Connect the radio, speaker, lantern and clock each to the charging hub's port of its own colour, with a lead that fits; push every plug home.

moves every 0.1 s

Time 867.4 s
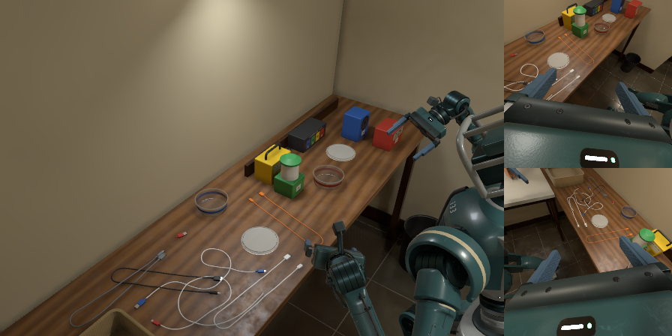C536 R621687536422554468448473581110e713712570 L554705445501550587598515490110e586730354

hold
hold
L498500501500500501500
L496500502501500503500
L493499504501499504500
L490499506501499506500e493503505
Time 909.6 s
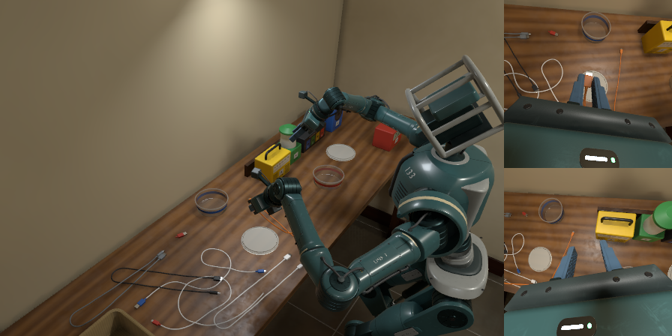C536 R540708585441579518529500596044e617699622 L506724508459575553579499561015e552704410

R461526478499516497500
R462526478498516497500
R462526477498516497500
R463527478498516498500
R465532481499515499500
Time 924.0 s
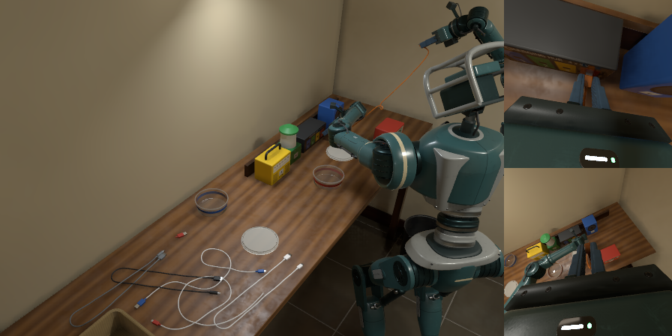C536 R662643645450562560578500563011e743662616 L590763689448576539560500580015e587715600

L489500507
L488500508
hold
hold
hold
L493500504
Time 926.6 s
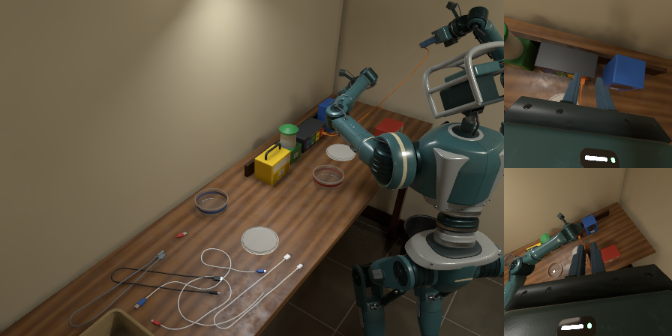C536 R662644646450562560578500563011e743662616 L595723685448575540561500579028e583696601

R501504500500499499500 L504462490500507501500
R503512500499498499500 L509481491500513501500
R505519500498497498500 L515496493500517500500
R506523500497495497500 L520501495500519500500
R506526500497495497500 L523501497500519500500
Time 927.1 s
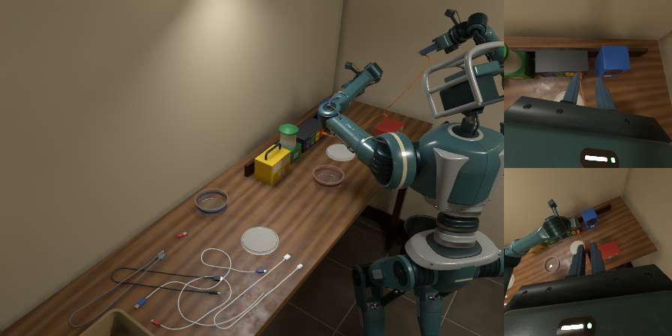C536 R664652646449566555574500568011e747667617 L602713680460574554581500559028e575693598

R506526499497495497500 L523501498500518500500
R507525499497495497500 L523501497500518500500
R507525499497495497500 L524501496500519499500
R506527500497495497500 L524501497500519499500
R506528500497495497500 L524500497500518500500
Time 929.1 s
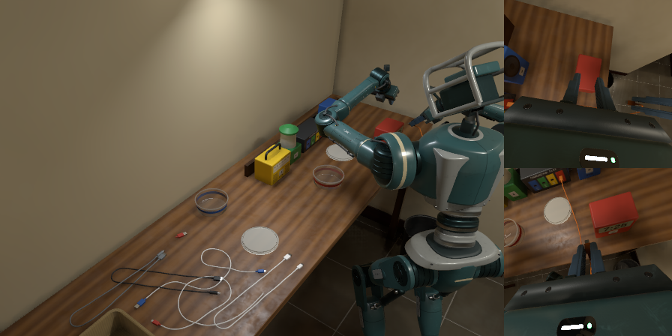C536 R670728645449575542563500578011e770709609 L651714670542574552578500437028e573700597

R500506500 L503500499
R500502500 L500500500
hold
hold
hold
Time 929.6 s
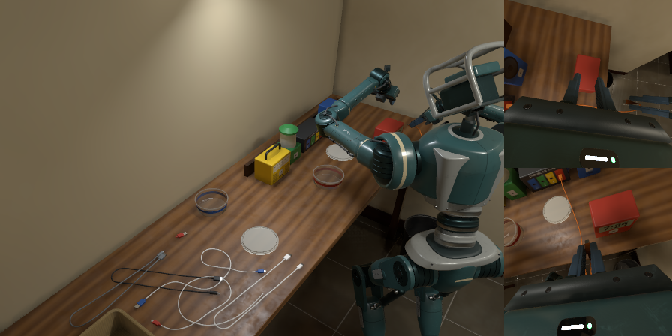C536 R670730645449575542563500578011e770710609 L652714670543574551577500436028e573700597

hold
hold
hold
R500508502 L503506504
R501518505500499500500 L507512509
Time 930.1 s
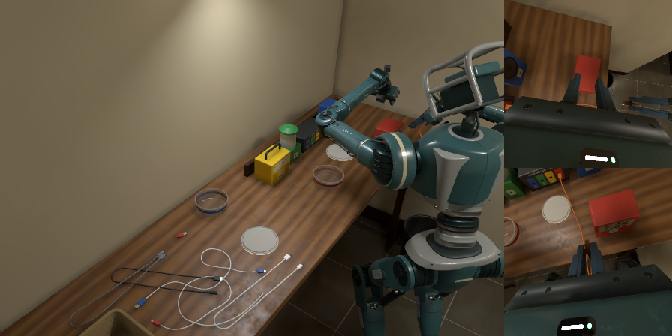C536 R670731645449575542563500578011e770710609 L652714670543574551577500436028e574701597

R503530508 L512520515
R504538510 L515525519
R504543512500499500500 L516529522
R504545515e503513493 L516531522500500501500
R507541522 L513531517
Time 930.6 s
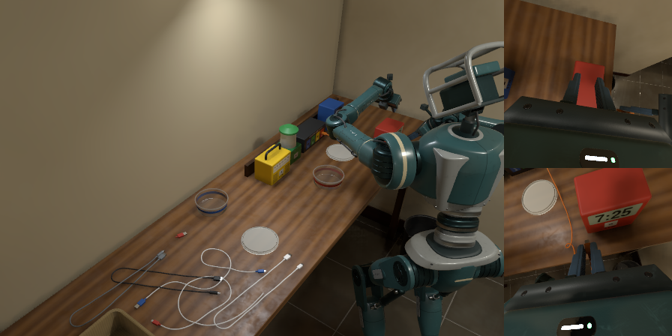C536 R672754653448575540561500579011e772718605 L661730682543575551576500435028e584706601

R510534529 L509532510
R510526533500499500500 L503531505
R509518533 L500529501
R504510524 L499524500
R498504513 L500520500
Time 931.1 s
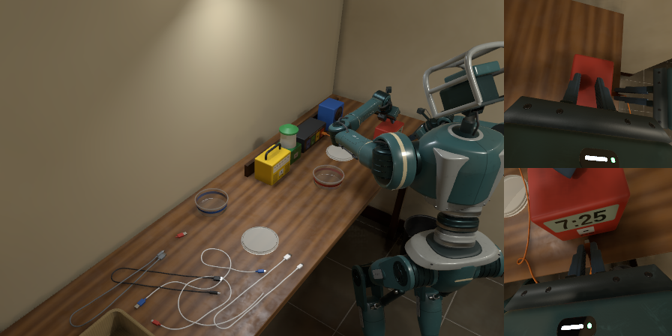C536 R675764668447575540560500580011e769721605 L662745684543575551576500436028e588713601

R496501507 L500517500
R496500504 L500513499
R497500503 L500514499
hold
hold
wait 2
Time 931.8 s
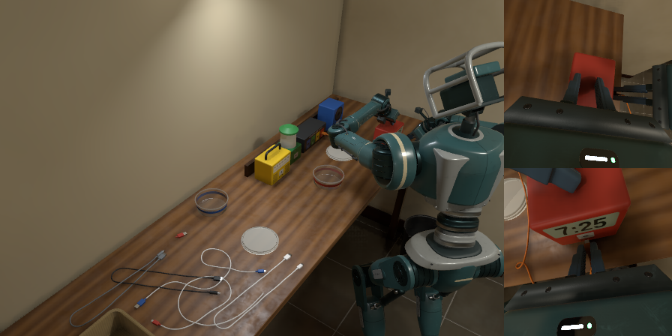C536 R674764669448575540561500580011e767722607 L662746684544573553576500436028e587715600

hold
hold
R500501502
hold
R500501501
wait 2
R498502502
R496502503500501501500
R496502502
hold
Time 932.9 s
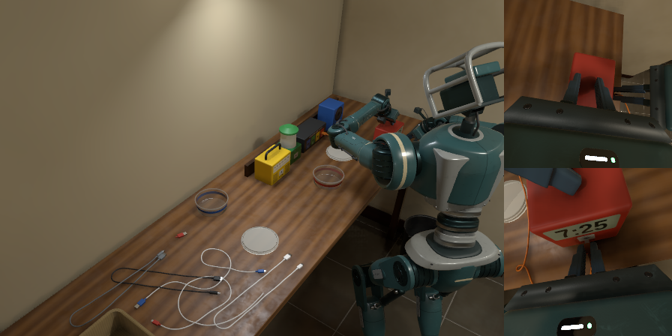C536 R673764670447575541561500579011e766722607 L662746684544573553576500436028e587715600

hold
hold
R499501503
R497501504
R496501504
R496501504
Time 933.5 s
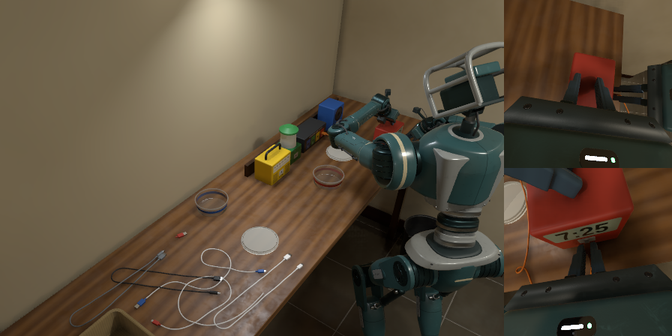C536 R672765671448575541561500579011e765723608 L662746684544573553576500436028e587715600

R496501505
R496501505
hold
R496501504
hold
hold
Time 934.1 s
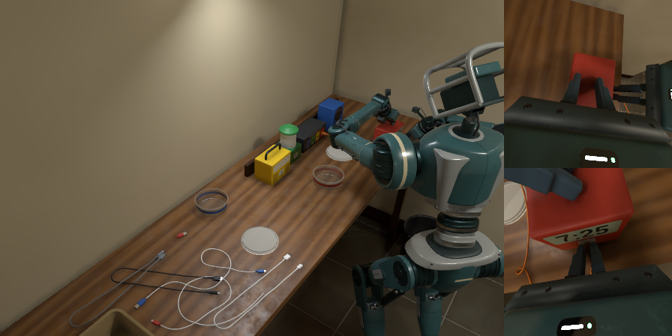C536 R671765671448575540561500579011e764723609 L662746684544573553576500436028e587715600

R494501506
R491501508
R492501507
L500514499497500502500
hold
hold
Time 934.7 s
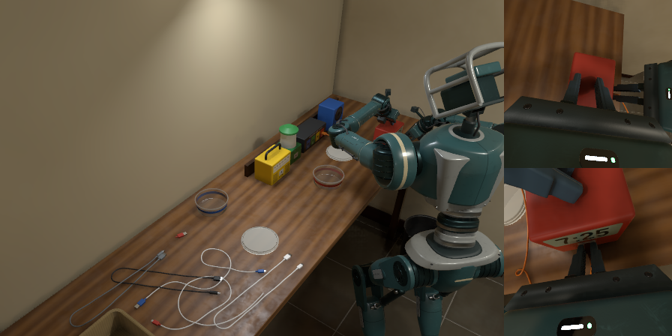C536 R671765672449576540561500579011e763723609 L662746684544573552577500436027e587715600

R497501503
R501501501
R501501500
hold
hold
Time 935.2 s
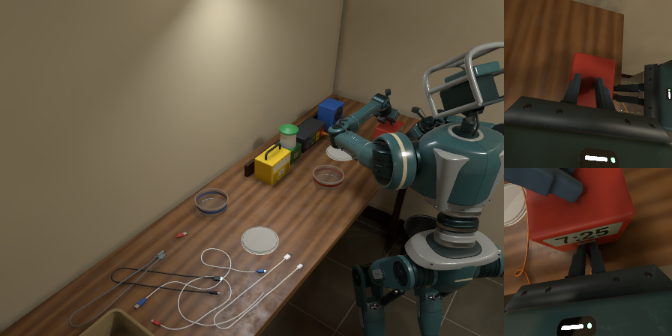C536 R671765672447575541561500579011e764723609 L662746684544573552577500436027e587715600

R501501501499500500515
hold
hold
R500501501
R500497500 L500509500
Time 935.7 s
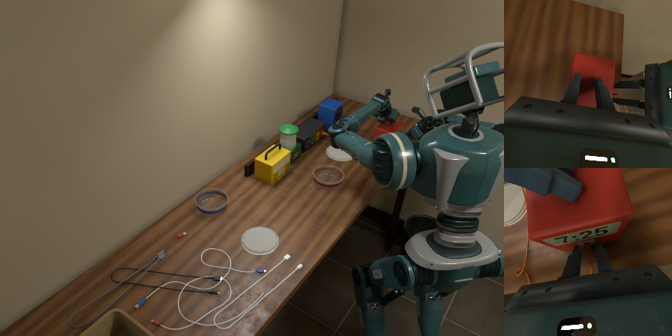C536 R671764672447575540561500579026e764723609 L662746684544573552577500436027e587715600

R501491500 L500501500
R502482499 L499489499
R503472497500499499500 L498474497
R504463496 L495463493
R505457496e506479503 L492463489
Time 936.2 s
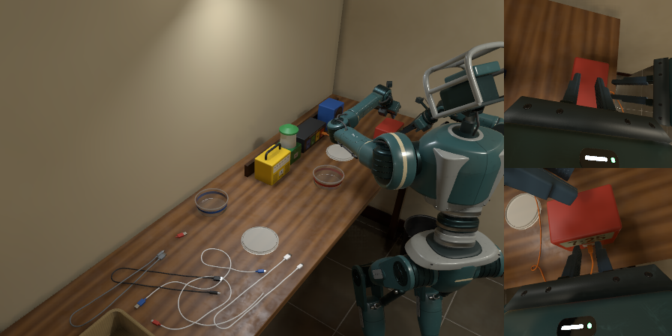C536 R673750670448575540561500579026e766718609 L661735681542575551577500436028e586710601

R505454496 L490463487
R505453495 L489462487
R505454495499500501500 L490463487
R506453496 L490463486
R506455496 L490464487
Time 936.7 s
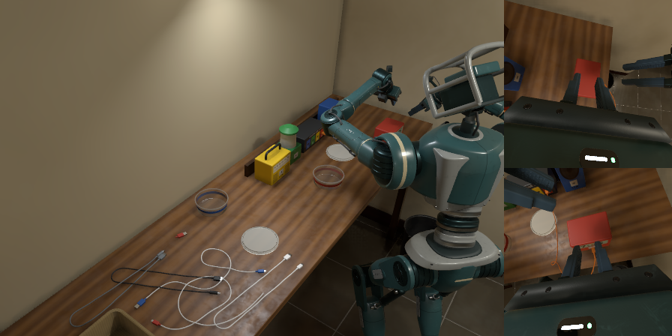C536 R676727668448575540561501579026e768707611 L655717675542575551577501436028e579701599

R505458496 L491467488500500499500
R504467497 L492474490
R502477498 L494482493
R501487499 L498490496
R501494500 L499496499
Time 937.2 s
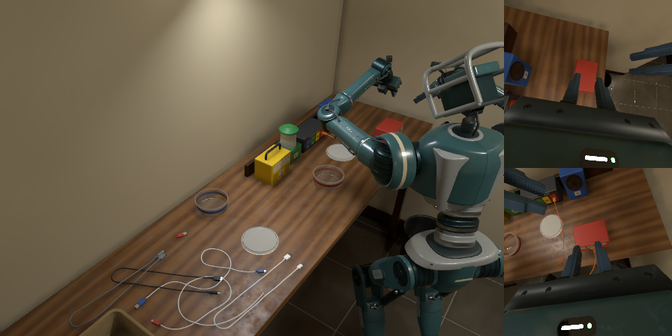C536 R678711667448576540561500579026e767701612 L652704670543575551577500436028e575695598

R500499500
hold
L500501500
hold
hold
R499500499 L501501500
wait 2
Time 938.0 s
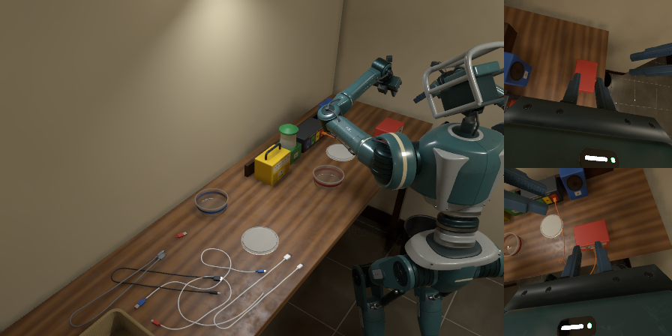C536 R677711666448575540561500579026e767701612 L652704670543575551577500436028e575695598

hold
B499501501
B497503502
B495506504
B492509507
B489512509
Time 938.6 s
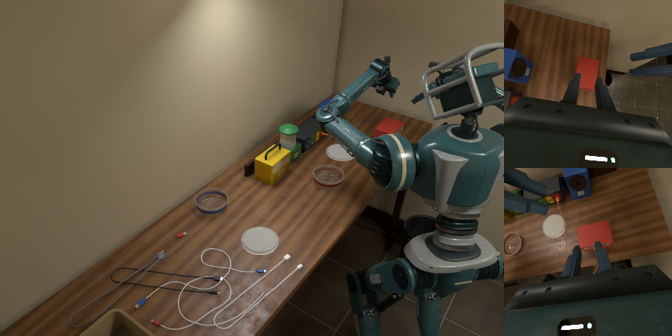C536 R674711664447575539560501580026e764701611 L648704667542575552577500437028e573695595

B486515511
B483518513
B481521515
B479524517
B476526518
